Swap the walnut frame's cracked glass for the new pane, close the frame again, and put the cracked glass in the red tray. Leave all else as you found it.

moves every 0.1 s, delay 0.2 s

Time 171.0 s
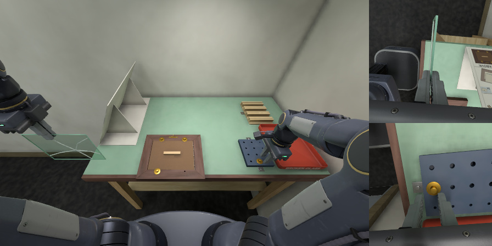C546 R587634326500600500500500600023e563531265 L390585318500600500500500600002e435530254 E500546

R499511500
R500508500
R500504499
R500501499
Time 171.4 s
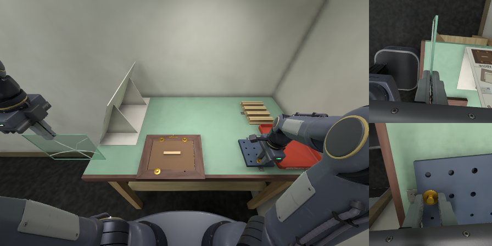C546 R586640327500600500500500600023e560532271 L390585318500600500500500600002e435530254 E500546

hold
hold
R500500499500500500477
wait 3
R501499499
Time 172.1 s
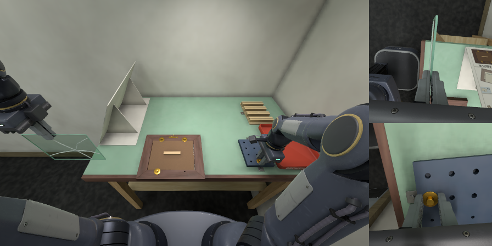C546 R586641327500600500500500600023e560532272 L390585318500600500500500600002e435530254 E500546

hold
hold
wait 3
R499492499
R496484498e500497487
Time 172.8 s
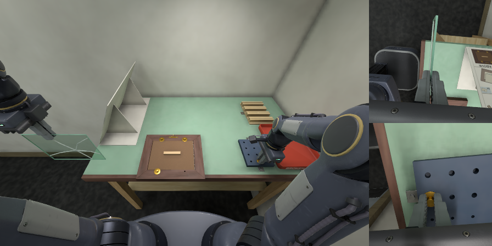C546 R586641327500600500500500600011e560532272 L390585318500600500500500600002e435530254 E500546

R488478496
R479477494
R466480492
R456485490e505498475
